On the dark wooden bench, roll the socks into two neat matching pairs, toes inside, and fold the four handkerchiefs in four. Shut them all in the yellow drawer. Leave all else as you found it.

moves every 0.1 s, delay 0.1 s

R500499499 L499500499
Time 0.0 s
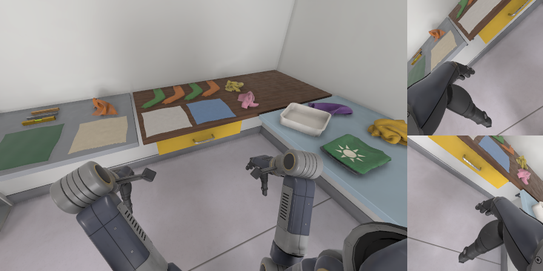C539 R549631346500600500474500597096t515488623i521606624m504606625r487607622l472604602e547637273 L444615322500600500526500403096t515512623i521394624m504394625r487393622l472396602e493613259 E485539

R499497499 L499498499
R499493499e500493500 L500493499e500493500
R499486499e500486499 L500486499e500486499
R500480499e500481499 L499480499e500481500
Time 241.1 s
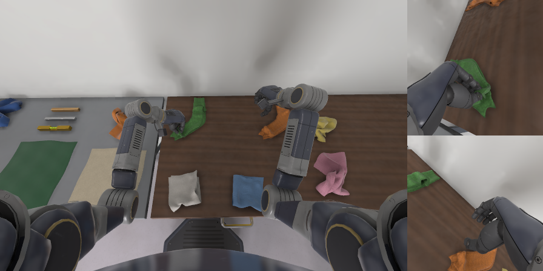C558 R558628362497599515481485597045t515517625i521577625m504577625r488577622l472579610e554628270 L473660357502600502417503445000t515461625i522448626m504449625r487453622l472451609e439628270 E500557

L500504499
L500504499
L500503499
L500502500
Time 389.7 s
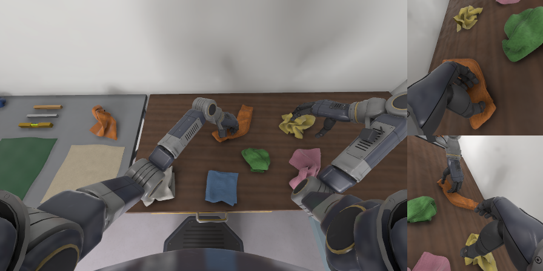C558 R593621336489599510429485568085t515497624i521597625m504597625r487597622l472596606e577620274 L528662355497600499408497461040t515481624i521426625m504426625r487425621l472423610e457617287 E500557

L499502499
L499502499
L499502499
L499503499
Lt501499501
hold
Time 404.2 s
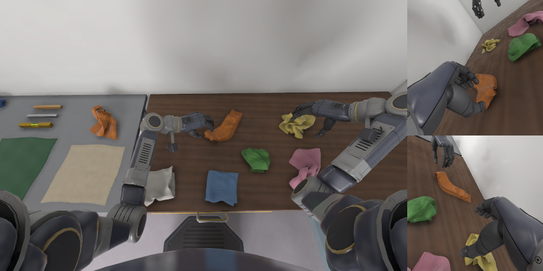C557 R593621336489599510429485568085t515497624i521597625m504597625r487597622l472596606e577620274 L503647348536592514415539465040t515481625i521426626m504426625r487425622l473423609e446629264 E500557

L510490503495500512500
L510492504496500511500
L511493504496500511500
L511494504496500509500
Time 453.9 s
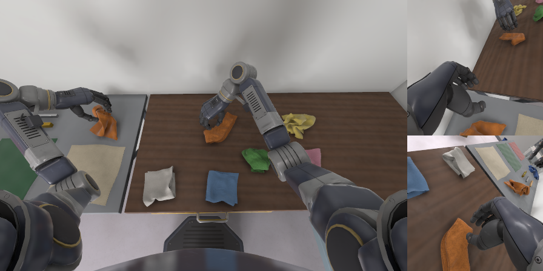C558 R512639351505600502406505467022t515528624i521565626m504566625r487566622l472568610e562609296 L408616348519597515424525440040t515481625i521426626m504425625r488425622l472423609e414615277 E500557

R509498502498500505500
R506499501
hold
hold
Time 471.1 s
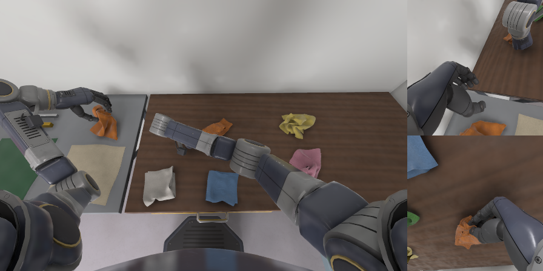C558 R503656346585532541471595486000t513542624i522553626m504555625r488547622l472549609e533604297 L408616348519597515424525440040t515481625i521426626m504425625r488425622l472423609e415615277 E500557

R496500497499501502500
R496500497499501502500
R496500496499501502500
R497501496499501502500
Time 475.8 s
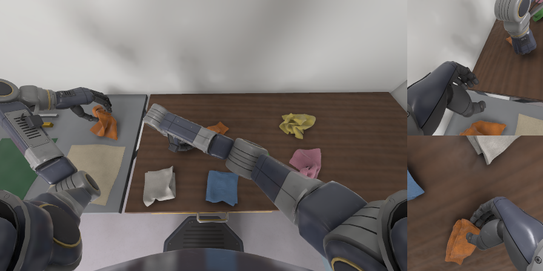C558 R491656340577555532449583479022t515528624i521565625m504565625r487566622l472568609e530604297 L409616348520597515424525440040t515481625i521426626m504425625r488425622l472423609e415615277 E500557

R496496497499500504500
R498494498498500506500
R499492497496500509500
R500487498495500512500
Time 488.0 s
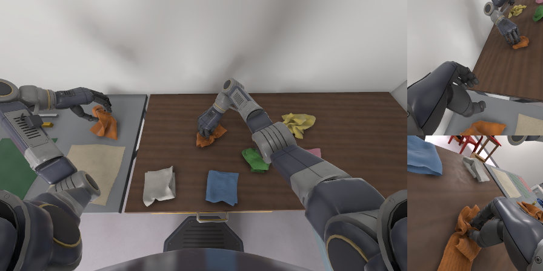C557 R505661353489599492423486438002t515534624i522551626m504551627r487547622l472549610e549598306 L408616348519597515424525440040t515481625i521426626m504425625r488425622l472423609e414615277 E500557

hold
hold
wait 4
R501502497501499498500
R501500497502499497500
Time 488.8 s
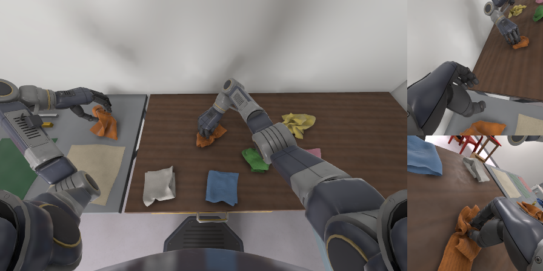C558 R506661353489599492423487438002t515534624i522551626m504551627r487547622l472549610e549599305 L408616348519597515424525440040t515481625i521426626m504425625r488425622l472423609e414615277 E500557

R501499496503500496500
R501498497503500496500
R501497497503500495500
R500496497503500495500
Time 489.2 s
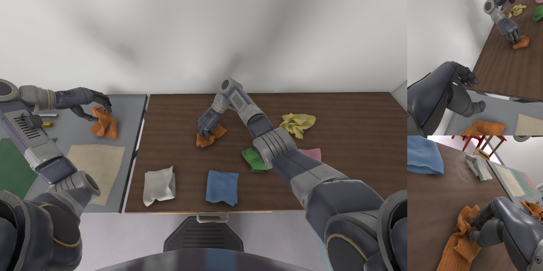C558 R506660352495600497423494437002t515534624i522550626m505551627r487547622l472549610e550602302 L408616348520597515424525440040t515481625i521426626m504425625r488425622l472423609e414615277 E500557

R500495497504500495500
R500494498505500495500
R500494498505500495500
R500494498505500494500
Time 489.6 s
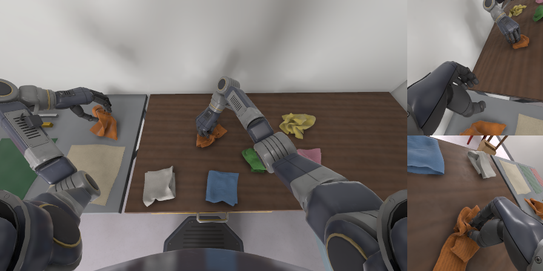C558 R506659352503600503423505437001t515534624i522550626m505551627r487547622l472549610e551605300 L408616348520597515424525440040t515481625i521426626m504425625r488425622l472423609e414615277 E500557

R500494498505500493500
R500494498506500493500
R499494498507500492500
R499493498507500492500
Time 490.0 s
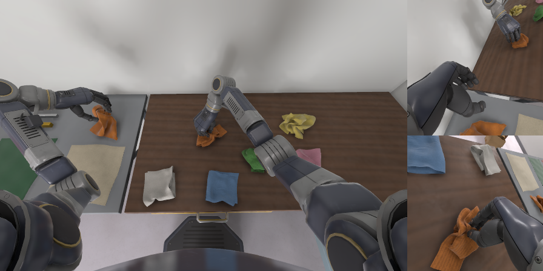C558 R506656352514598511424518438001t515534624i522550626m505550627r487547622l472549610e552607299 L408616348520597515424525440040t515481625i521426626m504425625r488425622l472423609e414615277 E500557

R499493498507500491500
R500494498507500491500
R500495497508500490500
R499496497508500490500
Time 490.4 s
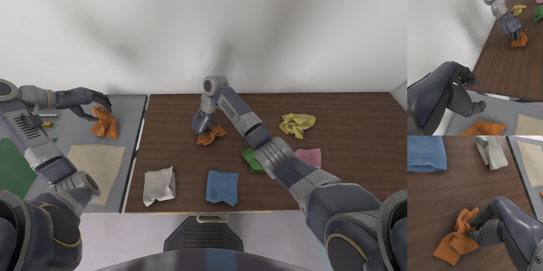C558 R506653352528594522427535441001t515534624i522550626m505550627r487547622l472549610e551608298 L408616348520597515424525440040t515481625i521426626m504425625r488425622l472423609e414615277 E500557

R499496498508500490500
R500497498508500489500
R499497498509501489500
R499497498509501489500
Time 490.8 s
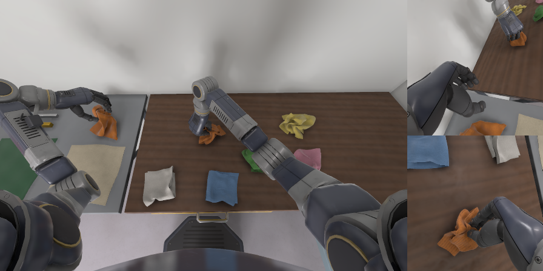C558 R505652352542584533435554447001t515534624i522550626m505550627r487547622l472549610e550608298 L408616348520597515424525440040t515481625i521426626m504425625r488425622l472423609e414615277 E500557

R499498498509501489500
R499498498509501488500
R499498498508501489500
R500498498508502489500
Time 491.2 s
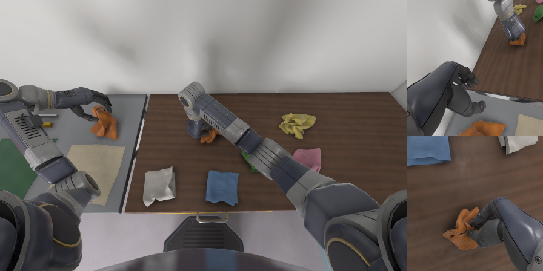C558 R505650352557571542445571456000t515534624i522550626m505549627r487547622l472549610e547607298 L408616348519597515424525440040t515481625i521426626m504425625r488425622l472423609e414615277 E500557

R500499498508502489500
R500499498508501490500
R499499498508501490500
R499499498507501490500
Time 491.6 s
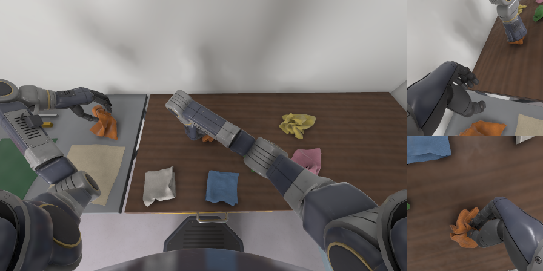C558 R505649352568555548456583466000t515534624i522550625m505549627r487547622l472549610e543606298 L408616348519597515424525440040t515481625i521426626m504425625r488425622l472423609e415615277 E500557

R499499498507501491500
R500500498507501492500
R501500498506501492500
R500500498506501492500
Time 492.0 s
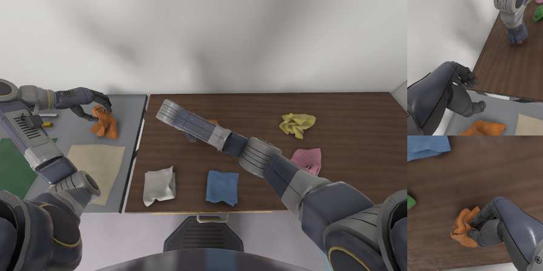C558 R505649351576540552468592476000t515534624i522550625m505549626r487547622l472549610e539605298 L408616348519597515424525440040t515481625i521426626m504425625r488425622l472423609e415615277 E500557

R500500499506501493500
R500500499505500493500
R501500499504500494500
R500500498504501495500
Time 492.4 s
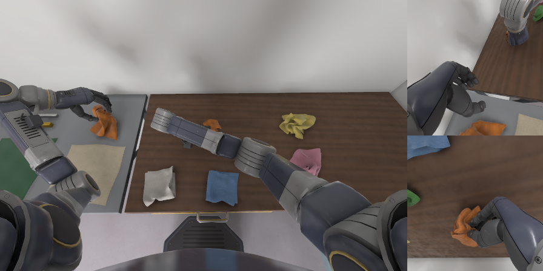C558 R505649351580527554479596484000t515534624i522550625m505549626r487547622l472549610e535604298 L408616348519597515424525440040t515481625i521426626m504425625r488425622l472423609e415615277 E500557

R501500498504501495500
R501500499504500495500
R501500499504500496500
R500500499504500496500
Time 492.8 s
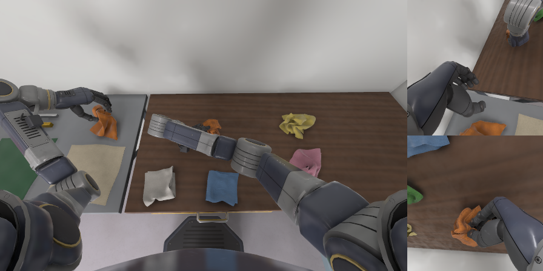C558 R505649351582518554486598489000t515534624i522550625m505549626r487547622l472549610e533604297 L408616348519597515424525440040t515481625i521426626m504425625r488425622l472423609e415615277 E500557

R500500499503501496500
R501500499502501496500
R501500498502500498500
hold
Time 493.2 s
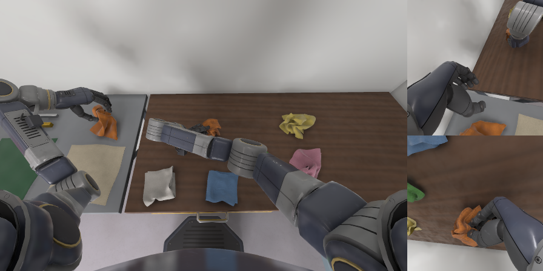C558 R505649351583510554492599494000t515534624i522550625m505549626r487547622l472549610e530603297 L408616348520597515424525440040t515481625i521426626m504425625r488425622l472423609e415615277 E500557

R501499499500500500500
hold
hold
hold
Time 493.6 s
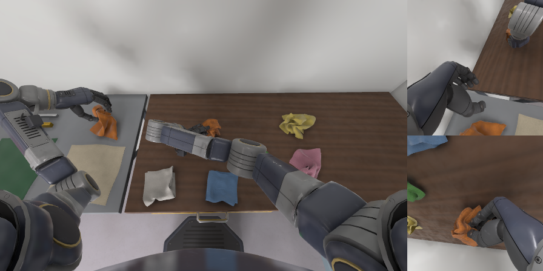C558 R505649351583510554492599494000t515534624i522549625m505549626r487547622l472549610e530603297 L408616348519597515424525440040t515481625i521426626m504425625r488425622l472423609e415615277 E500557

hold
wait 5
R501501499
R500502498
R499502498500501500500
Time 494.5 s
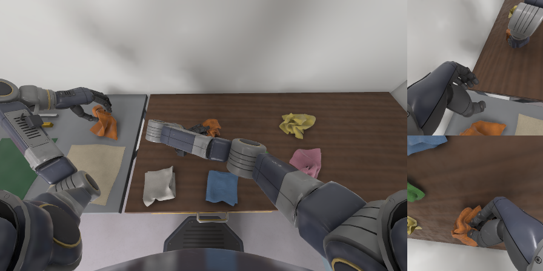C558 R504649351583510554492599494000t515534624i522549625m505549626r487547622l472549610e530603297 L408616348519597515424525440040t515481625i521426626m504425625r488425622l472423609e415615277 E500557

R499502498
R498502498
R498502497501501500500
R498502497
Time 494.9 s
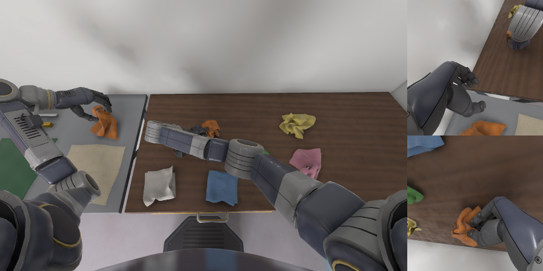C558 R503650350584510553492599494000t515534624i522549625m505549626r487547622l472549610e528603296 L408616348519597515424525440040t515481625i521426626m504425625r488425622l472423609e415615277 E500557

R498503498
R497503498500501501500
R497502497
R497502497499501501500
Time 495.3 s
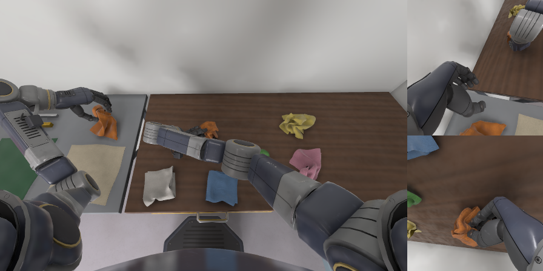C558 R502652350585511552491599495000t515534624i522549625m505549626r487547622l472549610e526602296 L408616348519597515424525440040t515481625i521426626m504425625r488425622l472423609e415615277 E500557

R496502497499502502500
R496501497499502503500
R496500497499501503500
R496500497499501502500
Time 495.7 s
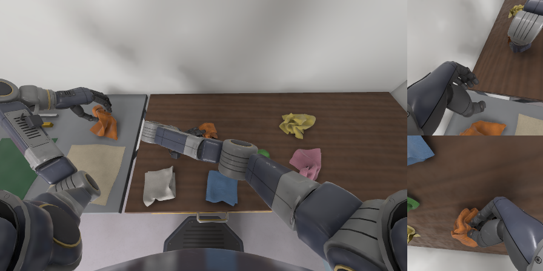C558 R500653349585515550487599493000t515534624i522549625m505549626r487547622l472549610e524602295 L409616348520597515424525440040t515481625i521426626m504425625r488425622l472423609e415615277 E500557

R496501497499502502500
R497501497499502502500
R497500497499501502500
R496500496498501503500
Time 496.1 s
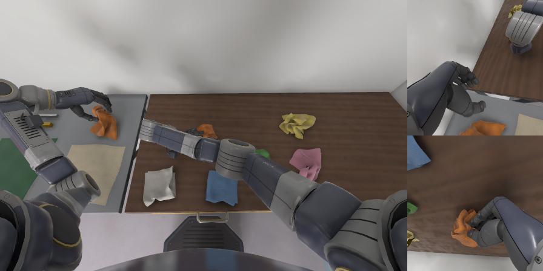C558 R497654348586518548484598491000t515534624i522550625m505549626r487547622l472549610e522600295 L408616348520597515424525440040t515481625i521426626m504425625r488425622l472423609e415615277 E500557

R496501496498502503500
R497501497499502502500
R496500497499501502500
R496500497499501503500
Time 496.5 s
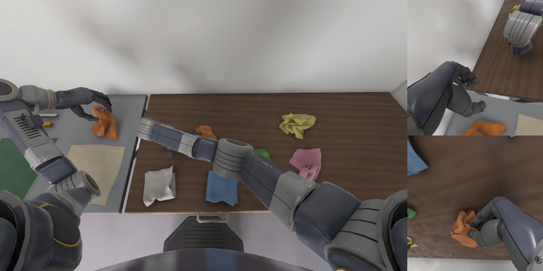C558 R495654347586522545480597489000t515534624i522550625m505549626r487547622l472549610e520599295 L408616348519597515424525440040t515481625i521426626m504425625r488425622l472423609e415615277 E500557

R496500497499501503500
R497500497499501502500
R497500497499501502500
R496500497499501503500
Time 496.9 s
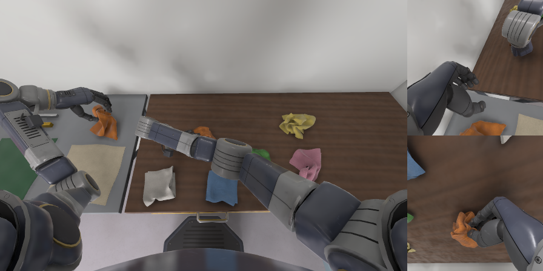C558 R493655346586526543476596488000t515534624i522550625m505549626r487547622l472549610e519599295 L409616348519597515424525440040t515481625i521426626m504425625r488425622l472423609e415615277 E500557

R496501497499501503500
R496501496499501502500
R497500496499501502500
R497499497499501503500
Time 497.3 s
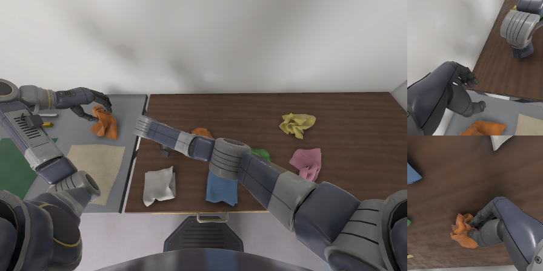C558 R491656345586530541473595487000t515534624i522550625m505549626r487547622l472549610e518598294 L409616348520597515424525440040t515481625i521426626m504425625r488425622l472423609e415615277 E500557

R497500497
R497500497499500502500
R497500497499500502500
R497499498499501502500
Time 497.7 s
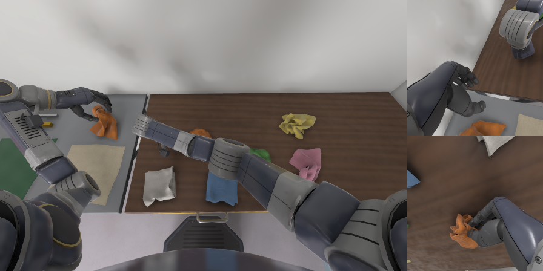C558 R489656344585534540470594485000t515534624i522550625m505549627r487547622l472549610e517598294 L409616348519597515424525440040t515481625i521426626m504425625r488425622l472423609e415615277 E500557

R498500498
R498500498500501502500
R499500497
hold
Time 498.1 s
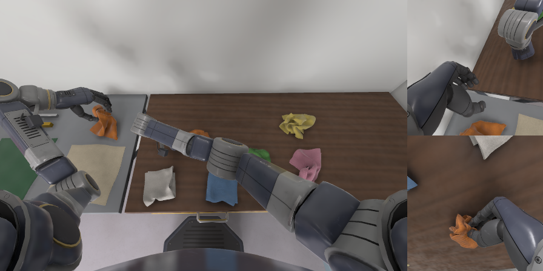C558 R488656343585536539467593485000t515534624i522550625m505549627r487547622l472549610e517597294 L409616348520597515424525440040t515481625i521426626m504425625r488425622l472423609e415615277 E500557

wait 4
R502499500
hold
hold
hold
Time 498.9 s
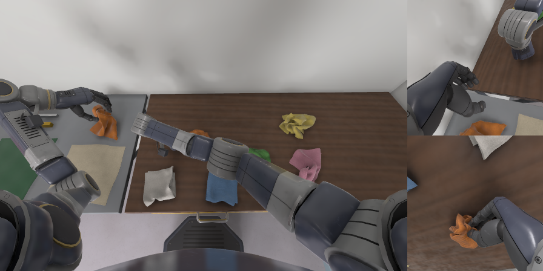C558 R488656344585536539467593485000t515534624i522550625m505549627r487547622l472549610e517597294 L409616348520597515424525440040t515481625i521426626m504425625r488425622l472423609e415615277 E500557

Rt506541479
R501498498499500501500t505536483i497480490m500490493r500502500l500502500
Rt502519493i499495497m499501497r500508500l499507500
R501498499t501500499i499507499m500515501r499519502l499518501
R500498499500500501500t501493500i499515500m501512500r500512500l500514500
R500497498499500502500t501490501i499515499m502512499r501508499l501508499
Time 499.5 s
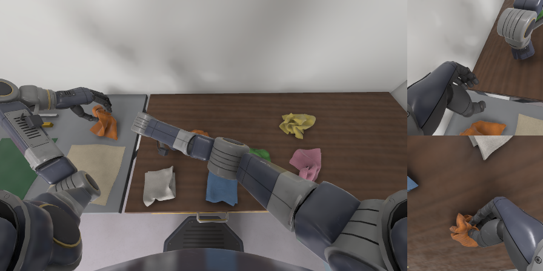C558 R488656344584537539466593484006t515536623i521556625m503559626r487560623l471562610e517598294 L409616348519597515424525440040t515481625i521426626m504425625r488425622l472423609e415615277 E500557

R501497498499500502500i500510500m501506499r501504499l501504499
R501497499499500502500t500497501i500502500m501503500
R501497499t500501500i500498500r500502500
R501498499500500501500t500501500m500499500
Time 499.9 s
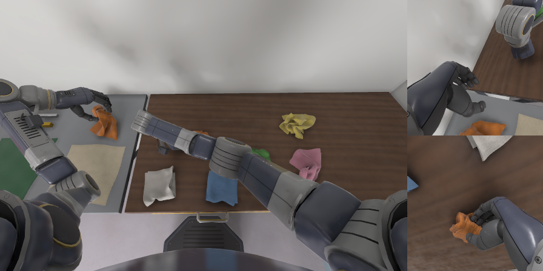C558 R487655343583540538464592483025t515527625i521567625m504566625r488566622l472568609e519598295 L409616348519597515424525440040t515481625i521426626m504425625r488425622l472423609e415615277 E500557

R500498498500500501500
hold
R501499499
hold
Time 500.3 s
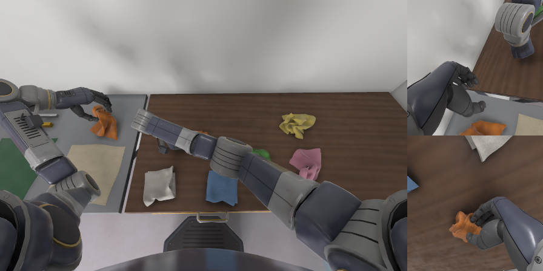C558 R487655343583541538463591483023t515528625i521566625m504566625r488566622l472568609e519598295 L409616348520597515424525440040t515481625i521426626m504425625r488425622l472423609e415615277 E500557

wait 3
R499499498500499501500
R497499497499499502500
R497499496499500502500
R496498496
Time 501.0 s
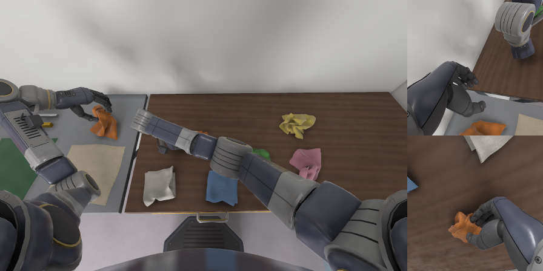C558 R486655343582543538462590482023t515528625i521566625m504566625r488566622l472568609e519598295 L409616348519597515424525440040t515481625i521426626m504425625r488425622l472423609e415615277 E500557

R496498497500500502500
R496498497499500503500
R496498496
R495497496499500502500
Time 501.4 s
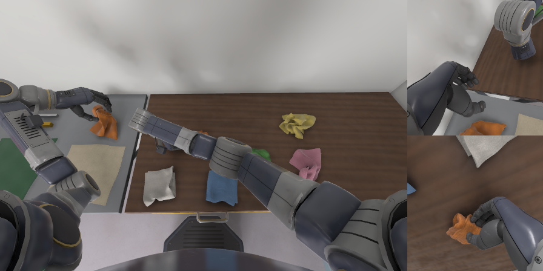C558 R484654342581545538459589481023t515528625i521566625m504566625r488566622l472568609e518598295 L409616348520597515424525440040t515481625i521426626m504425625r488425622l472423609e415615277 E500557

R496497496499500503500
R497496497499500504500
R498494497497500506500
R499492498496500508500
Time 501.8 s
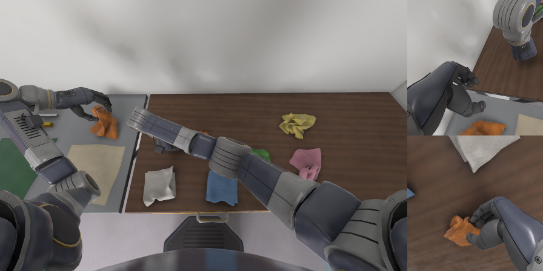C558 R481653341578550537454587479023t515528625i521566625m504565625r488566622l472568609e520599295 L409616348520597515424525440040t515481625i521426626m504425625r488425622l472423609e415615277 E500557

R499487498495500510500
R500483498494500513500e517502508
R501483499494501514500
R503484500494501514500
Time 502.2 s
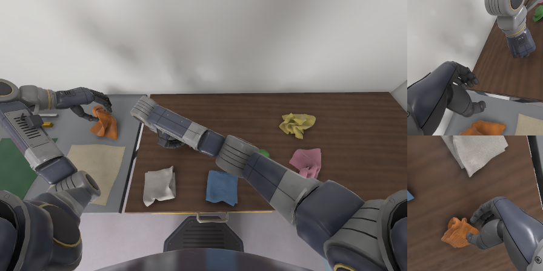C558 R480648340568566532440575472023t515528625i521566625m504565625r488566622l472568609e527600298 L409616348520597515424525440040t515481625i521426626m504425625r488425622l472423609e415614277 E500557

R505485500494501514500
R508486501494502514500
R511487502494502514500
R513488502494502514500
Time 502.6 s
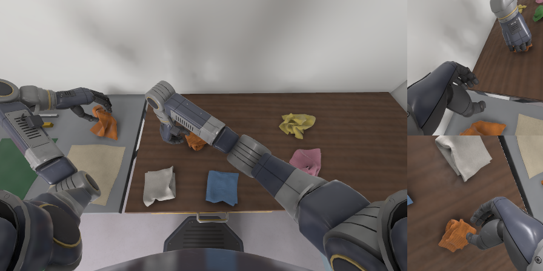C558 R482643340553582524425558468023t515528625i521566625m504565625r488566622l472568609e535604298 L408617348520597515424525440040t515481625i521426626m504425625r488425622l472423609e415615277 E500557

R515489503494502514500
R517489503494502513500
R518490503495502512500
R519492503495502512500
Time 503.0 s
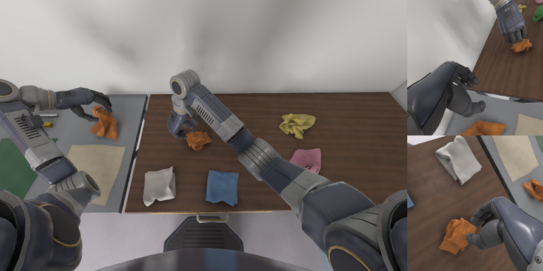C558 R487638342535593515414538466023t515528625i521566625m504565625r488566622l472568609e543608296 L408617348520597515424525440040t515481625i521426626m504425625r488425622l472423609e415615277 E500557

R519493504495501511500
R519494504496501510500
R519495503496501509500
R518496503496501509500
